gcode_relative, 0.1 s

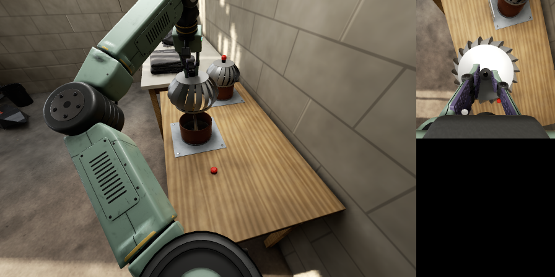R 844 -10 1102, 34 -3 -94, -12 -99 -1, 23. Base. Head -6 45. Camera 237 -8 1350, 70 -7 -71, -10 -99 0

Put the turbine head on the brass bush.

G91 G1 X-0.4 Y0.4 Z-0.7 A0.0 B0.0 C0.0 S0.3
